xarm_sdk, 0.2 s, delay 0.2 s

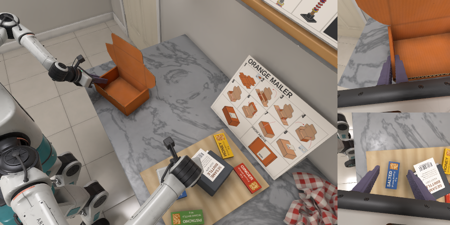R 372 -488 928, 21 30 -93, 86 -51 3, 80. L 510 115 844, 68 0 -73, 0 -100 0, 9. Base. Camera 148 -666 1694, 42 39 -82, 67 -74 0
right.set_servo_cartesian([372.0, -487.7, 927.7, 178.3, -21.3, 59.9])
right.set_gripper_position(533)
left.set_servo_cartesian([510.4, 115.2, 844.2, 179.9, -43.0, 0.0])
left.set_gripper_position(59)
base.move(0.0, 0.0, 0.0)

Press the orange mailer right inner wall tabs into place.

right.set_servo_cartesian([368.3, -504.2, 921.3, 180.1, -21.0, 59.6])
left.set_servo_cartesian([510.4, 115.2, 843.4, 180.1, -42.9, -0.2])
left.set_gripper_position(2)
base.move(-0.1, 0.0, 0.0)
